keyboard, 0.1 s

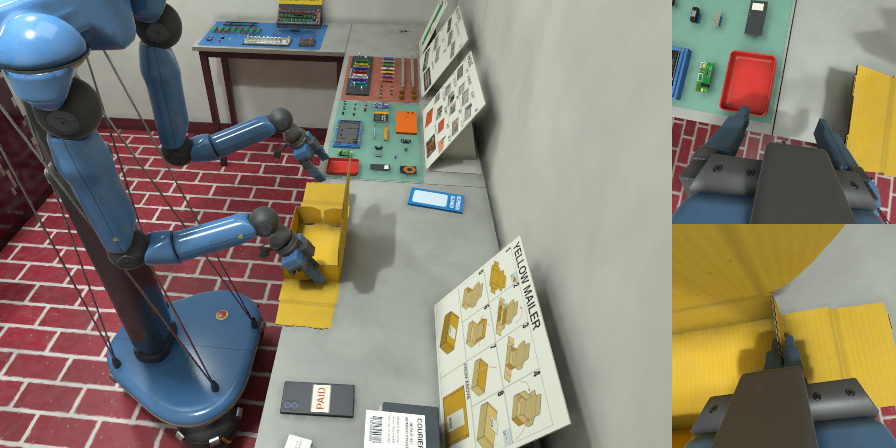R -48 949 859, 58 81 -6, -9 0 -100, 6. L -49 915 1313, 55 83 8, -9 15 -98, 94. Base. Camera 1773, 0 66 75, 100 0 0

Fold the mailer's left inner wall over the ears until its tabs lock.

R> x6 L> d17 s5
